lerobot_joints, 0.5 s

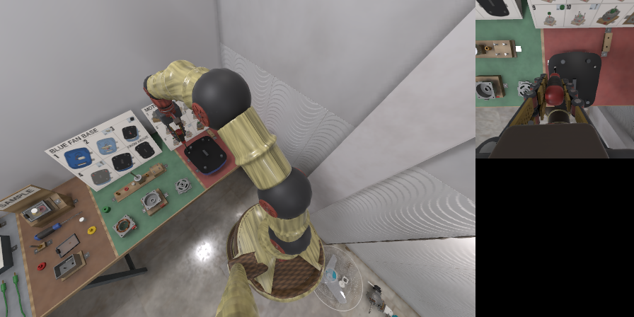R joints -26 23 21 75 0 60 2, 622 290 1053, 0 0 -100, 41 -91 0, 28. Torso joints 230. Camera 42 174 1704, 47 -16 -87, -32 -95 0
{"j1.pos": -26.0, "j2.pos": 22.5, "j3.pos": 21.4, "j4.pos": 75.3, "j5.pos": 0.1, "j6.pos": 60.4, "j7.pos": 2.0, "grip.pos": 21, "t1.pos": 230.1}

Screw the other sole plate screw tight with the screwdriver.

{"j1.pos": -26.2, "j2.pos": 22.1, "j3.pos": 21.7, "j4.pos": 75.7, "j5.pos": -0.1, "j6.pos": 60.2, "j7.pos": -68.0, "grip.pos": 0, "t1.pos": 230.1}
